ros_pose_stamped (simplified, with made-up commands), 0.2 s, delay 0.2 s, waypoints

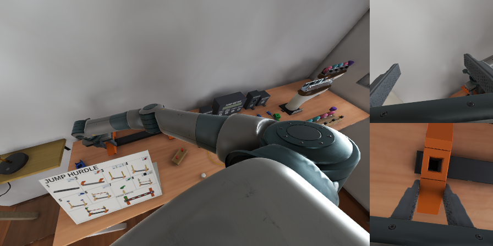R 677 146 72, 20 -6 -98, -24 -97 1, 44. L 455 494 616, 83 -54 -13, -55 -82 -16, 128. Base. Head -34 53. Camera 117 -37 782, 50 -34 -80, -56 -83 0
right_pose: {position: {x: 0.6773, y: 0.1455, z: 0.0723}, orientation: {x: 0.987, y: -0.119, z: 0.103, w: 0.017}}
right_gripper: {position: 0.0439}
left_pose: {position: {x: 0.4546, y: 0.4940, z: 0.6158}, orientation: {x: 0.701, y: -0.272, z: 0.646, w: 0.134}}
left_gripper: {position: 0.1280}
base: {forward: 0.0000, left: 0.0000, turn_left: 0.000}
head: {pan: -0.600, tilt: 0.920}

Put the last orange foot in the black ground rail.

right_pose: {position: {x: 0.6787, y: 0.1451, z: 0.0690}, orientation: {x: 0.987, y: -0.118, z: 0.106, w: 0.016}}
right_gripper: {position: 0.0339}
left_pose: {position: {x: 0.4546, y: 0.4929, z: 0.6163}, orientation: {x: 0.701, y: -0.272, z: 0.646, w: 0.134}}
base: {forward: -0.0001, left: -0.0003, turn_left: 0.001}
head: {pan: -0.598, tilt: 0.919}
